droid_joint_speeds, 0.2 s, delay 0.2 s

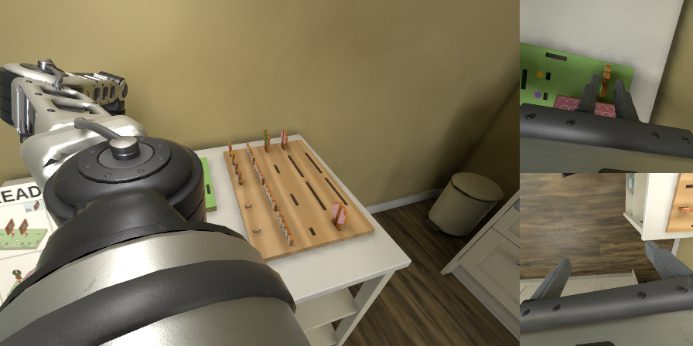R joints 115 5 -89 81 114 -97 77, 401 46 348, 0 0 -100, 0 100 0, 110. L joints 84 115 -111 44 90 -78 -79, -77 785 127, -36 5 -93, 16 99 -1, 24. Torso joints 405. Base. Head 64 39. Camera 77 77 519, 34 70 -63, 90 -44 0

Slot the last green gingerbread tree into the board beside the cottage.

[0.01, 0.00, 0.00, 0.02, 0.00, 0.00, 0.01, 0.00, -0.23, 0.08, 0.42, 0.55, -0.20, -0.04, 0.08, 0.79, 0.000, 0.000, 0.000, 0.00, 0.00, 0.00]
